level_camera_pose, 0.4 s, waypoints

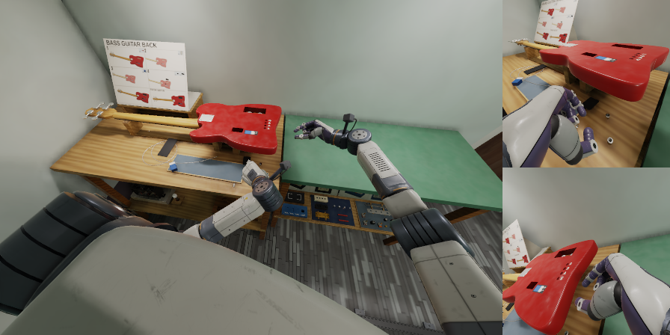R 193 472 532, -91 41 7, 8 0 100, 10, tips 15 29 125, 16 65 125, 6 44 74, -10 40 66, -21 39 59. L 36 564 408, 29 79 54, 74 18 -65, 11, tips 17 -29 106, 18 -65 108, 6 -43 74, -10 -40 66, -22 -39 59. Base. Head 26 53. Camera 1440, 0 80 60, 100 0 0
R548618383409541507508500600010t500500500i500500500m500500500r500500500l500500500 L509641352529579554574518435011t500500500i500500500m500500500r500500500l500500500 B500500500 E500500

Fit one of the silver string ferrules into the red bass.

Ri499500501 L517648357510598516580502440011 E499500
